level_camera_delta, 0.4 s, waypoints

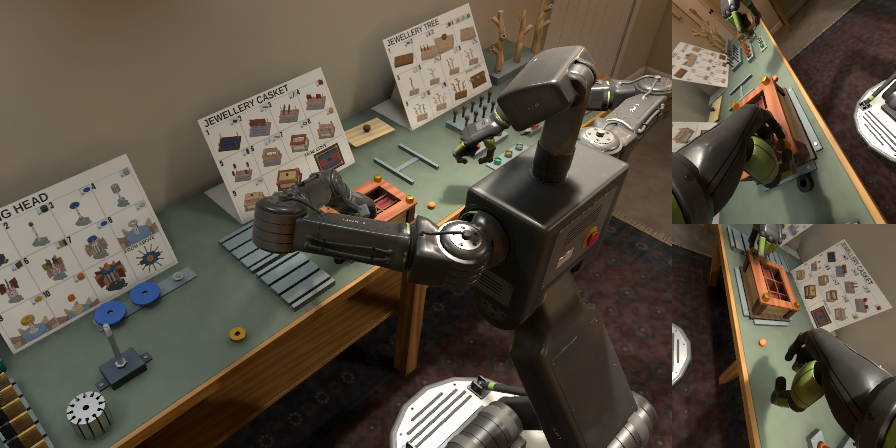R 357 997 1352, -1 100 2, -100 -1 -2, 16, tips 17 25 107, 17 69 108, 7 43 74, -10 40 66, -22 39 60. L 48 1044 1136, -2 100 -1, -71 -2 -71, 8, tips 19 -30 107, 18 -62 108, 7 -45 63, -10 -43 56, -22 -41 51. Base. Camera 1125, -1 67 75, 100 1 0

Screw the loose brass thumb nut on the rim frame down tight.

R500500500500500500501t500500500i500501500m500500499r500500500l500500500 L499501501498593499492t499491496i502510495m500500500r500500500l501501501 B500500500
